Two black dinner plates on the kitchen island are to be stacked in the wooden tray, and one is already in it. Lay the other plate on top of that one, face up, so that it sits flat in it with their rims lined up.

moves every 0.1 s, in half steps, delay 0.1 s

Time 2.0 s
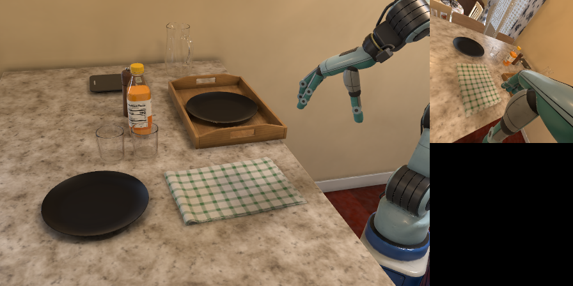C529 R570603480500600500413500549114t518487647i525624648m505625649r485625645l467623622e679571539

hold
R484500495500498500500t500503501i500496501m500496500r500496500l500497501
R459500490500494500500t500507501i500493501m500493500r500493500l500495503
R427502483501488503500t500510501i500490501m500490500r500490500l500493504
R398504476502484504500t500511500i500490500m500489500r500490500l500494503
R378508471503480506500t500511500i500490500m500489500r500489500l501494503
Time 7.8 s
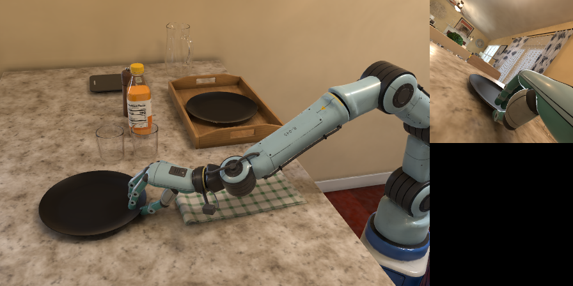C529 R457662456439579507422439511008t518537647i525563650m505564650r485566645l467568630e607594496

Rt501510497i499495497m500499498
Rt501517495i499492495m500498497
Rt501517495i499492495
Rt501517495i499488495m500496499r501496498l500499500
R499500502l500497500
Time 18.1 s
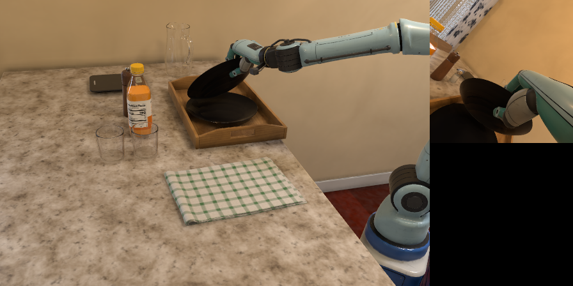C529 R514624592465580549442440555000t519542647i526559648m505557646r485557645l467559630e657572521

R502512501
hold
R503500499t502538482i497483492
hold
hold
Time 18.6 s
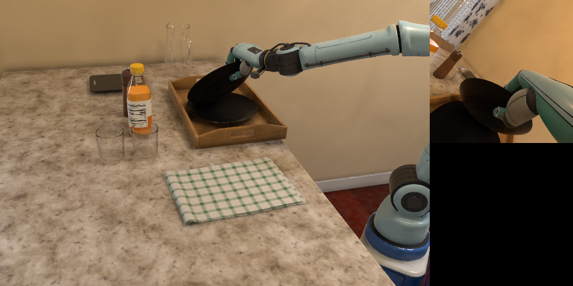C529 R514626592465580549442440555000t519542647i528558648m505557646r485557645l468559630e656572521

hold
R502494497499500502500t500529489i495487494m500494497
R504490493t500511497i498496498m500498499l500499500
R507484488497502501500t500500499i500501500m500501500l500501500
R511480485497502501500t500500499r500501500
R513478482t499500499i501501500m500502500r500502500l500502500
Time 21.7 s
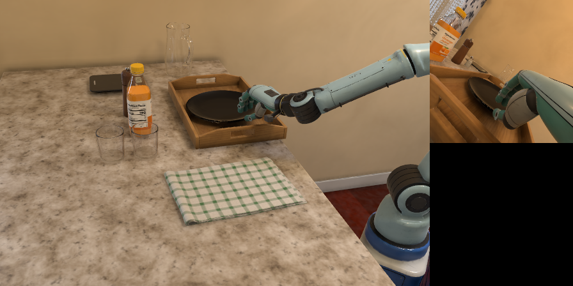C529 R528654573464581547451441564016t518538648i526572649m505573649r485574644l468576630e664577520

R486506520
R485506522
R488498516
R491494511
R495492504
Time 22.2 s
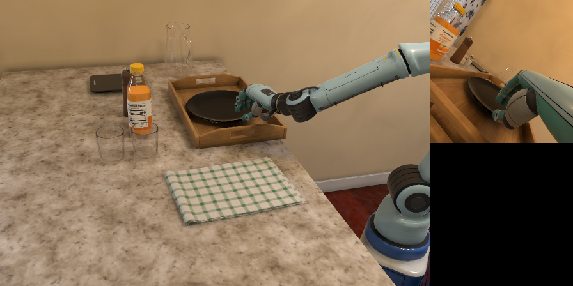C529 R525654576464581547451441564018t518537648i526572649m505573649r485574644l468576630e661577520

Rt500502500
R499498502
hold
Rt501503499
hold
R501494498t501500499i499504500m500504500r500503500l500503500
R505484496t500496499i499507500m500507500r500507500l500507500
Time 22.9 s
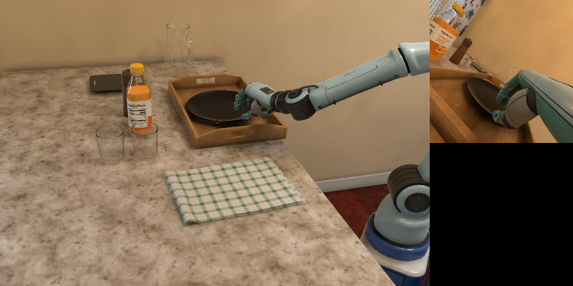C529 R525653576464581547451441564019t518536648i525573649m505573649r485574644l468577630e661577520

R509466489498500499500t500492499i500510500m500510500r500510500l500510500
R512446484497500498500t500488500i500511500m500511500r500511500l500511500
R516426480496500495500t500488500i500511500m500511500r500511500l500511500
R518412476492500493500t500488500i500511500m500511500r500511500l500510500
R521404471491500492500t500489500i500511500m500511500r500511500l500508500
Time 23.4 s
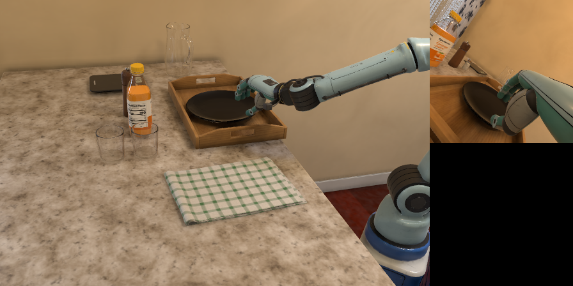C529 R527642573466583545450444566050t518522647i525589649m505590649r485591644l468593630e667575519

R522400469489500491500i500508500m500508500l500506500
R525400466489500491500l500505500
R527402465487500490500
R528412463487500490500
R526426467489500491500
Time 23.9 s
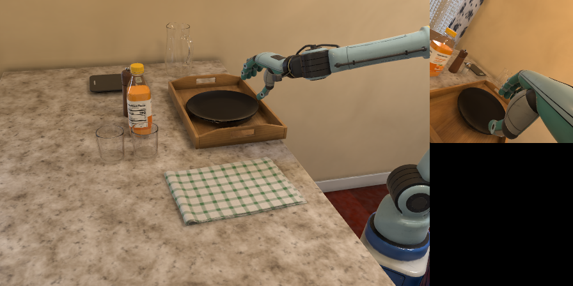C529 R533622566471588538447452570065t518515647i525597649m505598649r485598644l468601630e677573519

R519448474492500493500
R511470485
hold
hold
hold
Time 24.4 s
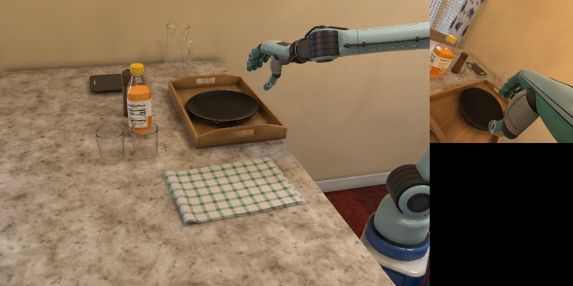C529 R535616563473590535446456571065t518515647i525597649m505598649r485598644l468601630e679572520

hold
hold
hold
hold
hold
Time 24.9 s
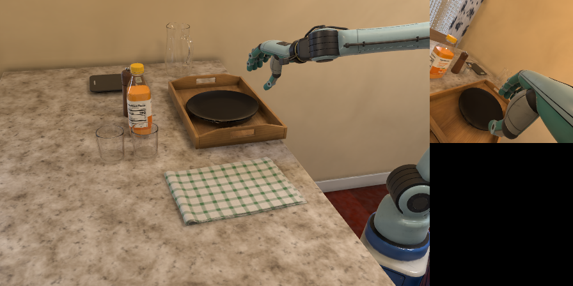C529 R535616563473590535446456571065t518515647i525597649m505598649r485598644l468601630e679572520

hold
hold
hold
hold
hold
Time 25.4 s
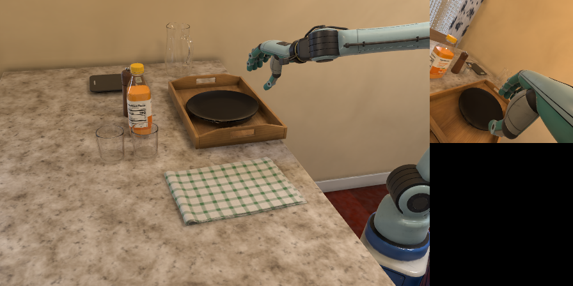C529 R535616563473590535446456571065t518515647i525597649m505598649r485598644l468601630e679572520

done
